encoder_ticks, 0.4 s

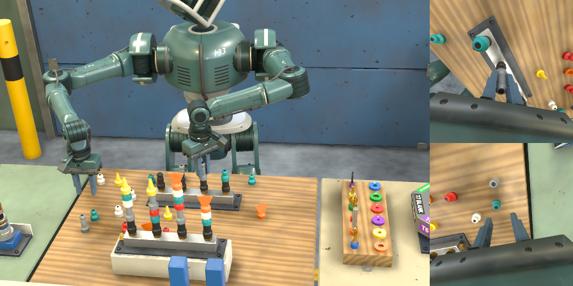R joints 91 53 -95 82 -89 86 -146, 522 -340 107, -1 -1 -100, -10 -100 1, 36. L joints 98 16 -101 94 -84 81 -61, 442 12 118, 1 0 -100, 67 -74 1, 18. Torso joints 439. Base. Camera 2057 207 1179, -86 -8 -51, -6 100 -6
3087,2654,963,2983,1037,3030,391,36,3158,2232,902,3115,1095,2966,1353,18,439,0,0,2048

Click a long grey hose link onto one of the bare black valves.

3086,2654,962,2983,1036,3029,391,36,3158,2232,901,3115,1094,2966,1353,36,440,0,0,2048
